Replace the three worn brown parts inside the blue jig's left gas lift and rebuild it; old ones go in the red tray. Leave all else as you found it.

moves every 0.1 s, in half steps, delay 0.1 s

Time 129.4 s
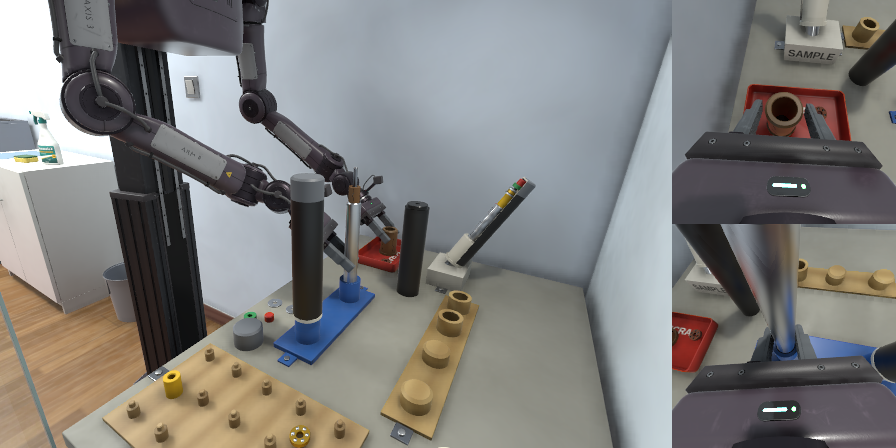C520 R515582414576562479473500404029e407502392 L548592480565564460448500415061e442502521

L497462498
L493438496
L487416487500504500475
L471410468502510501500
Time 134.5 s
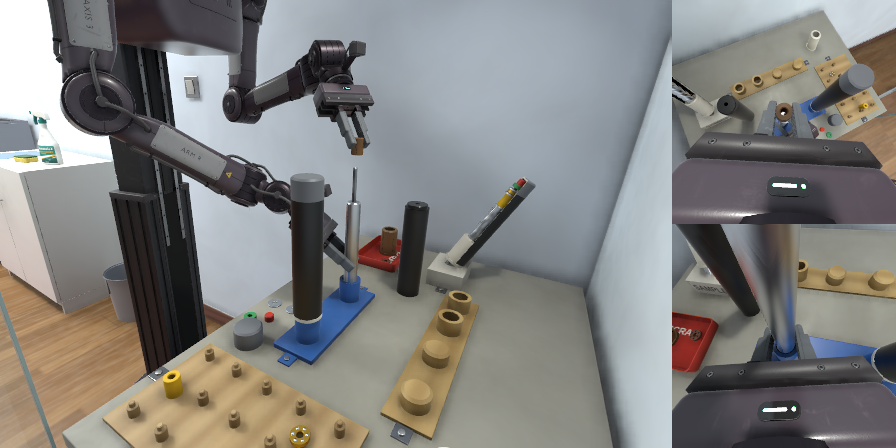C520 R515582414576562479474500404029e407502392 L515517417533576444413500450021e435502504

L521518584500466500500
L525522592500466500500
L525534592500466500500e489490577
L523552588500468500500e488486572
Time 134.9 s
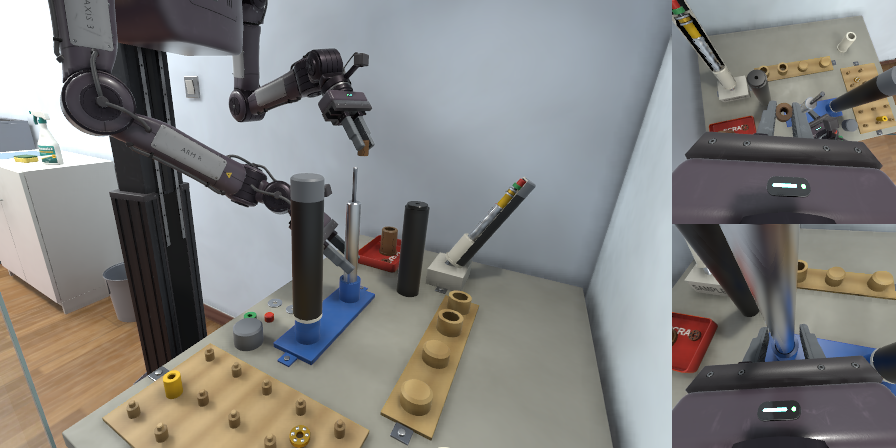C520 R515582414576561479474500404044e407502392 L520522435545577454429500430021e435502521

L522568575500476500500
R497498501 L522582560501484498500
R489494502 L519592547501490498500
R477490506 L517594540500494500500
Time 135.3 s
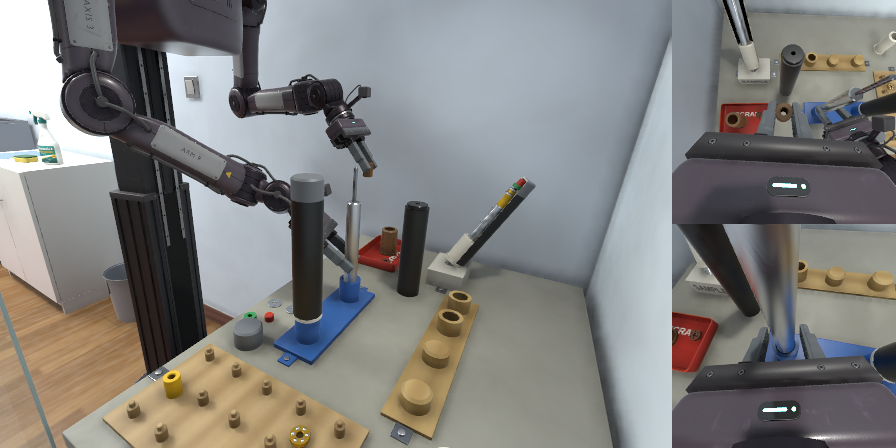C520 R515581414576561479474500404044e407502392 L526538451552577462442500419021e431499533

R459480511 L516596537500494500500
R444470515e460494481 L514596536500494500500
R441470516 L514594536500496500500
R449474514 L515594534500496500500
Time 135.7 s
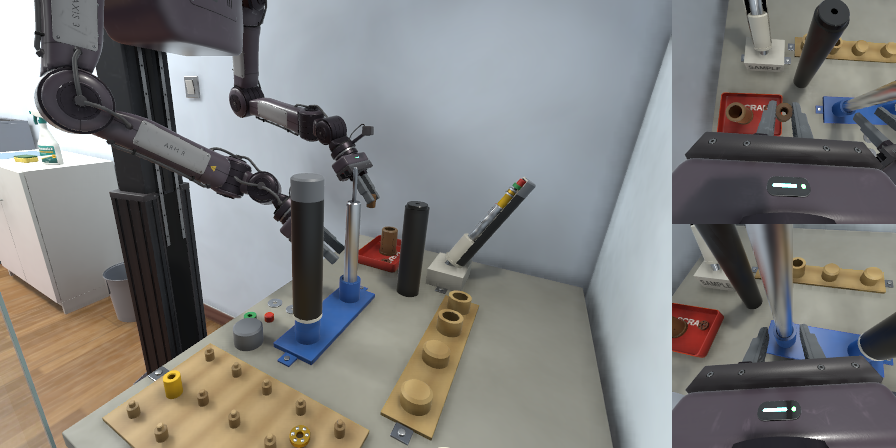C520 R507577416576562479474500404044e400501389 L529558459554577464445500417021e431499535

R464480510 L515594532500496500500
R479488506 L512592525500496500500
R491496503 L507592519
R496498502 L504588512
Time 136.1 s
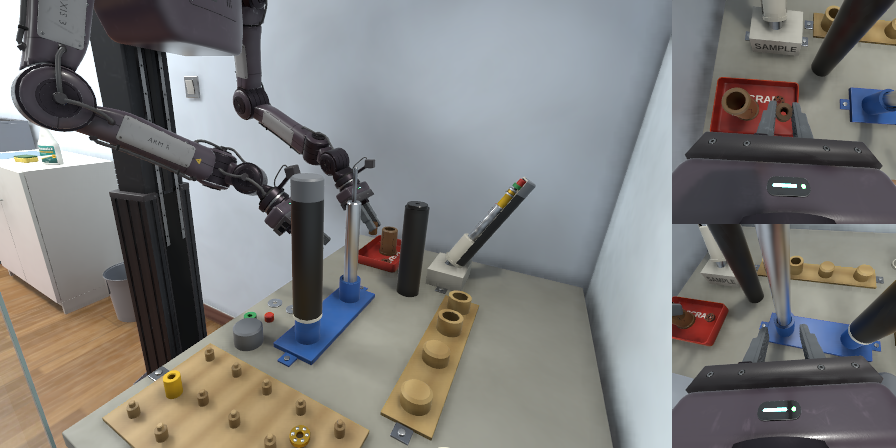C520 R498573418576562479474500404044e394500387 L533582466555577466448500415021e435500532

L502574508
L498558503500498500500
L497538501
L497522501500500500515
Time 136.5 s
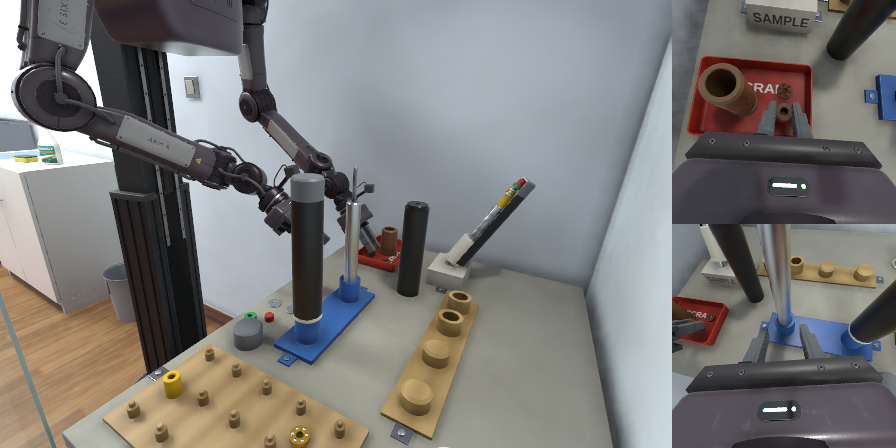C520 R498573418576561479474500404044e394500387 L533598468555577466448499414021e441502525

L497510501
hold
hold
hold
